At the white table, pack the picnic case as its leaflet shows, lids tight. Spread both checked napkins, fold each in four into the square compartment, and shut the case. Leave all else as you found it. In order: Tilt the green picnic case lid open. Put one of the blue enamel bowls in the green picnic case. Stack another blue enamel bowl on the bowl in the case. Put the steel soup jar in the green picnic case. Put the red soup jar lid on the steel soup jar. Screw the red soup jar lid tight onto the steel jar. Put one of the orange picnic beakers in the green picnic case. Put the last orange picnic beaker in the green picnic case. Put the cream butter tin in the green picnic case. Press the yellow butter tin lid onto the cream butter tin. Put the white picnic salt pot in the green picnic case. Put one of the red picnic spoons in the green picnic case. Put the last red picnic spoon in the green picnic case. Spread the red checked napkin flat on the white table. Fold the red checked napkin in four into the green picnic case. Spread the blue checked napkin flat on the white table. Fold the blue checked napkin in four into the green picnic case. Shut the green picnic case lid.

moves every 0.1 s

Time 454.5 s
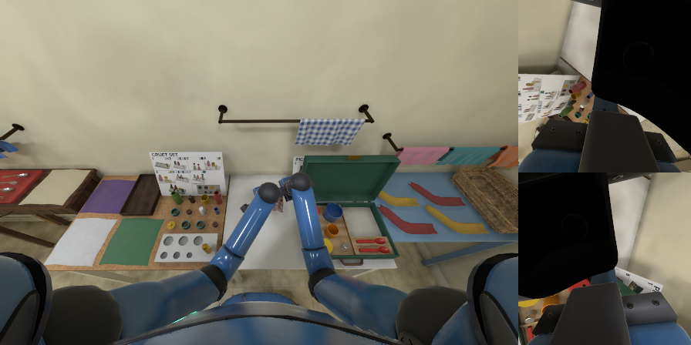C551 R526681364485591538466459585002e548654261 L498682353485591538534541415003e463652262 E500550

hold
hold
hold
B500498500
B500490499
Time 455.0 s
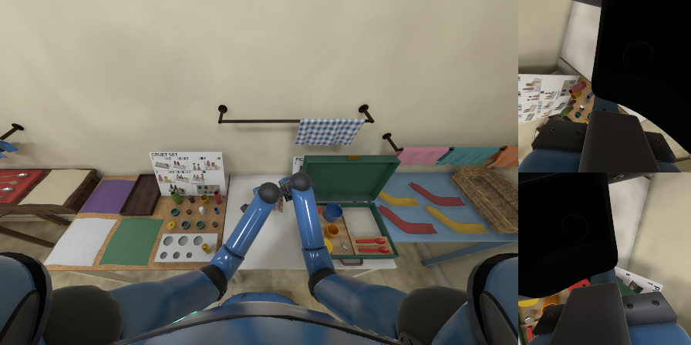C551 R526681364485591538466459585002e548654260 L498682353485591538534541415003e464652262 E500550

B500478498
L504500498501500501500 B499467497
B499458496
B499452496
B499450496
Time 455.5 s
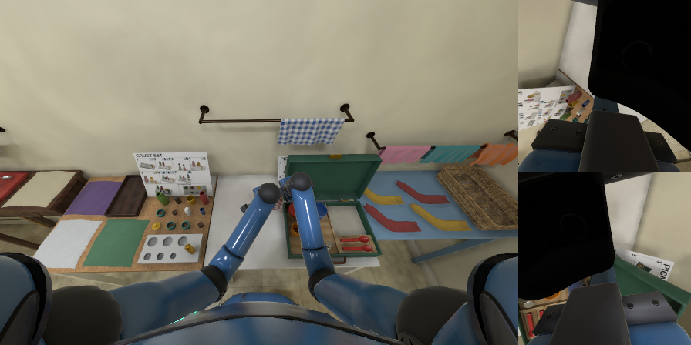C551 R526681364485591538466459585002e544654261 L498682353484591538534541416003e460652261 E500550

B499452496
B499458496
B499466497
B500477498
B500490499
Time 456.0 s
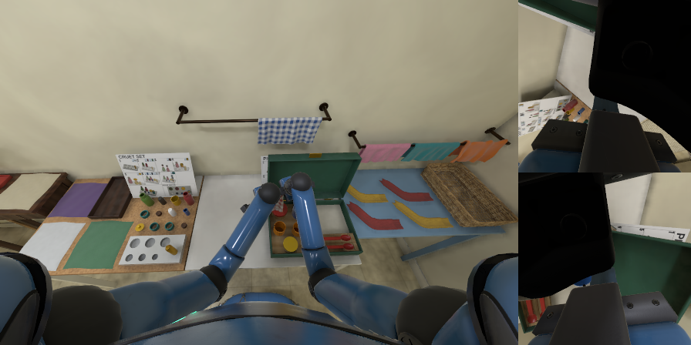C551 R525681364484591538466459585002e547654261 L497681353484591538534541416003e462652262 E500550

B502495495
B507491487
B513482477
B518474467
B522467459
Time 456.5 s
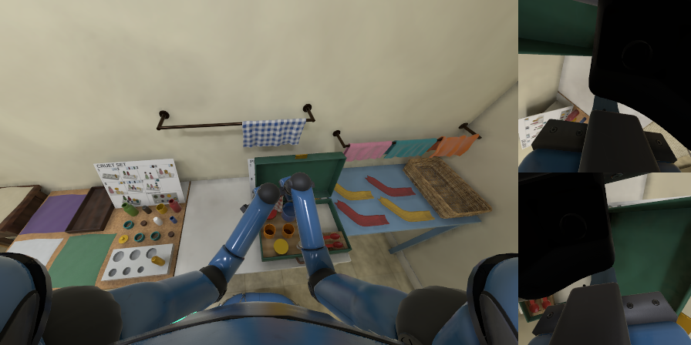C551 R527681365486591538466459585002e548654261 L499681354485591538534541416003e463652260 E500550

B524463454
B525461451
B526461450
B525464452
B522467457
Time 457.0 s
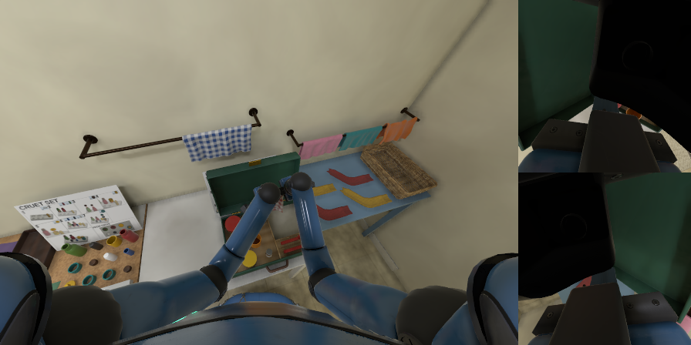C551 R526681364485591538466459585002e545654260 L498682353484591538534541416003e460652259 E500550

B518472463
B515478471
B510486481
B504494492
hold
